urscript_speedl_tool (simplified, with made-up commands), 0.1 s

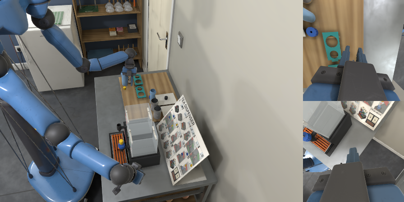R -26 994 538, 31 82 48, 84 0 -54, 0. L -130 1081 1280, -4 96 -29, -100 -4 2, 24. Base. Camera 1194, 2 70 72, 100 -3 0

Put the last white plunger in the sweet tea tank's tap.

right: speedl(in_tool([0.000, 0.000, 0.000, 0.00, 0.00, 0.00]), a=5)
right: rq_move(255)
left: speedl(in_tool([-0.217, -0.067, -0.043, -0.18, 0.02, 0.67]), a=5)
left: rq_move(191)
set_base([0.000, 0.000, 0.00])
